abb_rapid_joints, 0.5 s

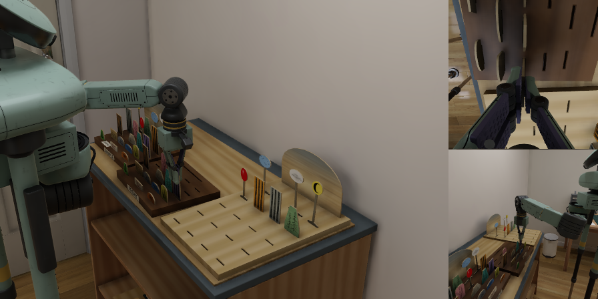R joints -76 100 76 126 73 95 50, 593 72 106, 0 0 -100, 98 -21 0, 2. Torso joints 618. Base. Camera -196 -957 784, 62 66 -42, 73 -68 1
MoveAbsJ [-75.6,100.1,75.9,125.7,73.4,95.3,50.2], vmax, fine, tool0;
g_MoveTo 2.1;
Set_torso [618.0];
Set_base [0.0,0.0,0.0];

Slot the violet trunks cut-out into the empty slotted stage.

MoveAbsJ [-75.6,99.6,76.8,126.0,74.4,94.8,50.1], vmax, fine, tool0;
g_MoveTo 0.0;
